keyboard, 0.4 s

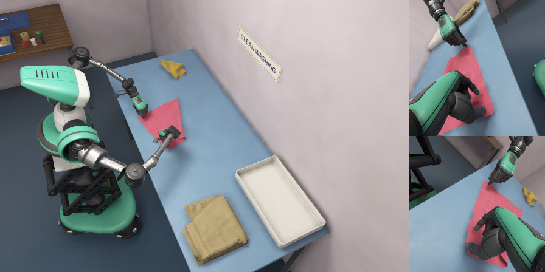R -205 1477 1150, 1 100 -1, -55 2 84, 17, tips 15 25 124, 15 70 125, 6 43 74, -10 40 66, -22 39 59. L -379 1478 1378, 0 100 1, -69 0 72, 17, tips 15 -25 125, 15 -69 126, 7 -44 75, -10 -40 66, -22 -39 59. Base. Camera 2320, 2 77 63, 100 -2 0

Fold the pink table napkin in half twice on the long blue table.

R> f1 w2 L> a1 f2 s1
